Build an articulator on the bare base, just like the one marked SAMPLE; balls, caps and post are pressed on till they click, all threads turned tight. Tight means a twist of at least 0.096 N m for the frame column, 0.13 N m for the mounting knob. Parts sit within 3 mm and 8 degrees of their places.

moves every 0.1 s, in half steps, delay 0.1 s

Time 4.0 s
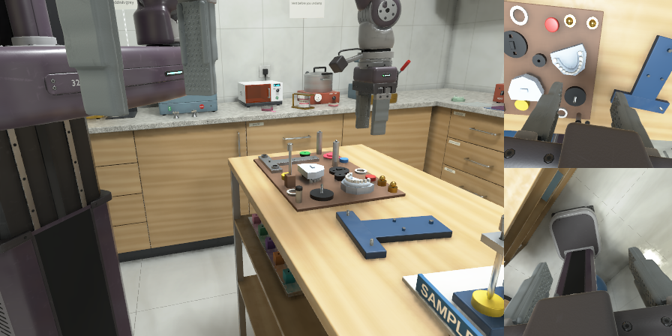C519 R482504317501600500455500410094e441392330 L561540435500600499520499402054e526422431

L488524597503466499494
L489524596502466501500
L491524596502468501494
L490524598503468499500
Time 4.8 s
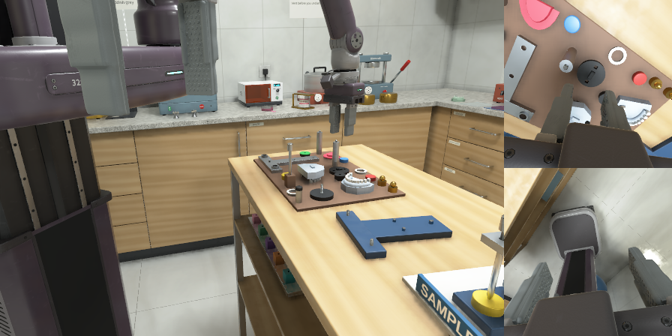C519 R482504317501600500455500410094e441392330 L558552476499600499563500423036e524436458

L495516541503486499500
L496508520503494499500
L498500506501498498497
L498496499500500500497
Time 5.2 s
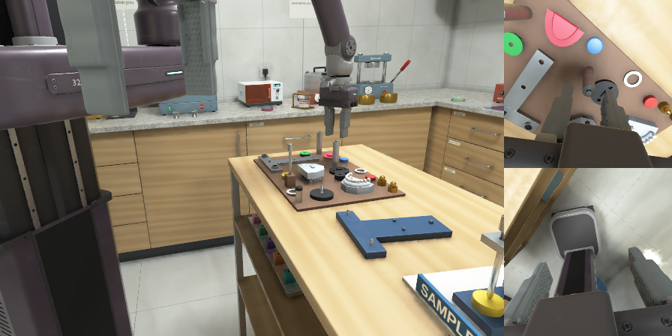C519 R482504317501600500455500410094e441392330 L557554482500600499569500427033e524439461

hold
hold
hold
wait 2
L495496496
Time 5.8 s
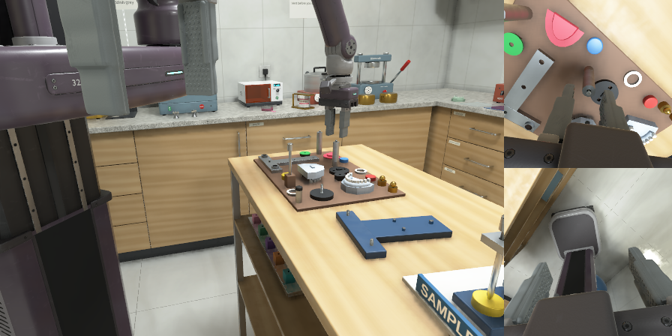C519 R482504317501600500455500410094e441392330 L557554482500600500568500427033e524439461

hold
L496496498
hold
hold
L498514499
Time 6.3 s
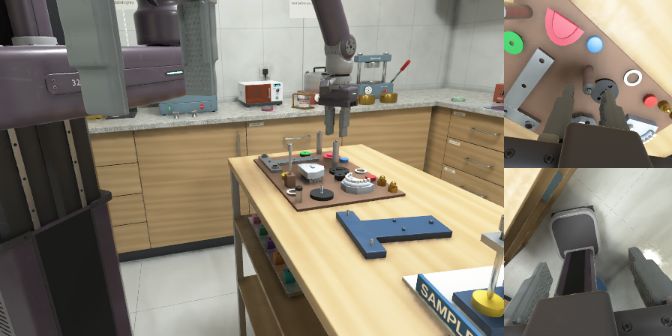C519 R482504317501600500455500410094e441392330 L557554482500600500568500427033e524438461

L499534497
L499546497501500498500
L499548497
L498544499
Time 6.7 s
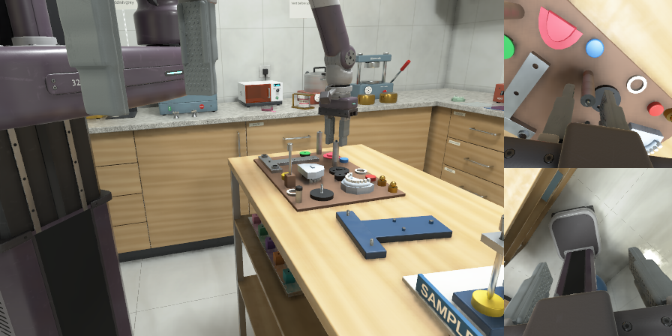C519 R482504317501600500455500410094e441392330 L557563481500600500568500427033e526446462

L498532499
L498516499
hold
hold
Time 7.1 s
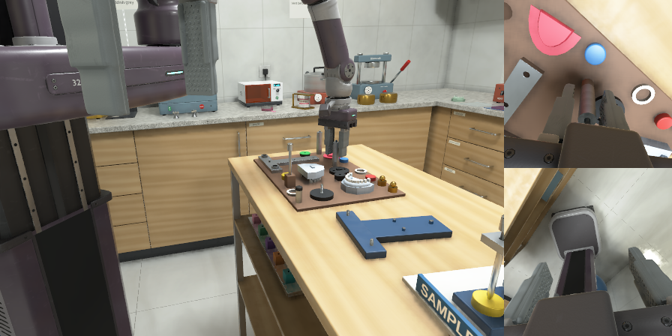C519 R482504317501600500455500410094e441392330 L557568481500600500568500427033e527450463

hold
L496498498500500500467
hold
hold
hold
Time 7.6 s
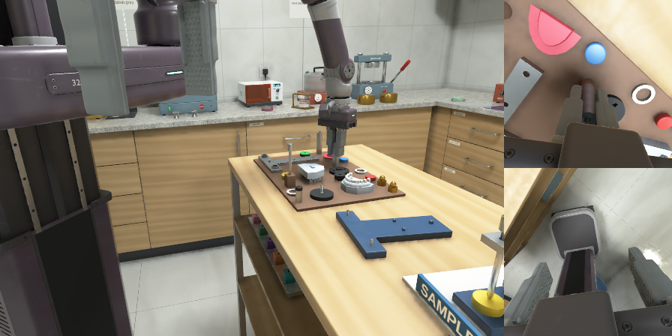C519 R482504317501600500455500410094e441392330 L557568481500600500568500427017e527450463

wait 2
L496476494500496500500
L496456485500490500500
L494456469500480500500
L488466451500470500500
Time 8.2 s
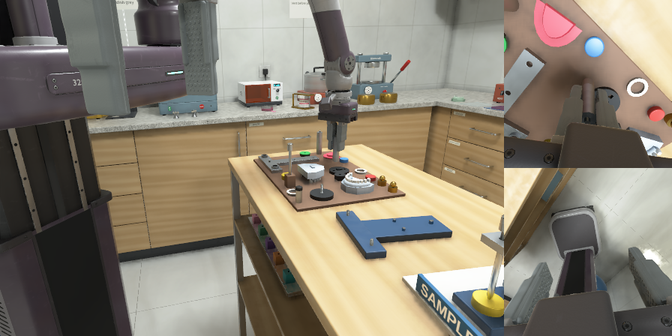C519 R482504317501600500455500410094e441392330 L557561478500600500574500433017e526443460

L487478444500466500500
L491486441497464501500
L491492441497464501500
L488490442498464499500
